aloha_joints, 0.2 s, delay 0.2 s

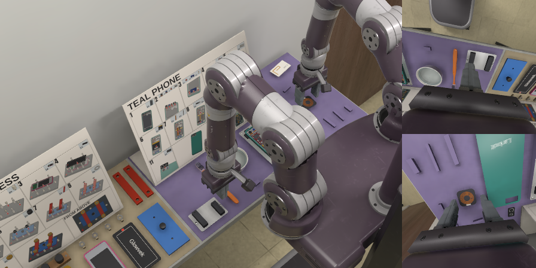R joints 10 48 21 104 -1 7 -2, 400 -251 36, -1 0 -100, 12 99 0, 53. L joints 3 9 56 113 -7 1 4, 286 200 93, 1 0 -100, 1 100 0, 0. Torso joints 793. Base. Camera -296 679 1401, 48 -35 -81, -63 -77 -4
[0.050, 0.154, 0.985, 1.981, -0.124, 0.015, 0.066, 0.00, 0.179, 0.842, 0.361, 1.818, -0.016, 0.129, -0.041, 0.56, 0.793, 0.000, 0.000, 0.000]

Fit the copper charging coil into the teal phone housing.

[0.050, 0.155, 0.985, 1.980, -0.124, 0.014, 0.065, 0.00, 0.193, 0.878, 0.371, 1.795, -0.022, 0.107, -0.076, 0.56, 0.793, 0.000, 0.000, 0.000]
